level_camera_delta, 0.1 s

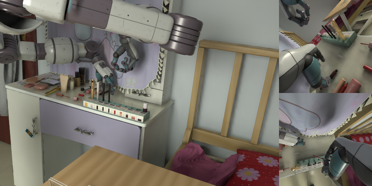R -73 352 1308, -44 88 -18, 80 48 37, 0, tips 24 44 133, 27 70 135, 9 56 78. L -142 522 1498, 19 98 2, -69 12 72, 43, tips 19 -15 149, 21 -102 151, 8 -54 93. Base. Camera 551, 3 33 94, 100 -8 0

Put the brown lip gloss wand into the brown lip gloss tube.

R500500500t502508497i501493496m500500500 L504500486500500500497t499498499i500500499m501501500 B500500500
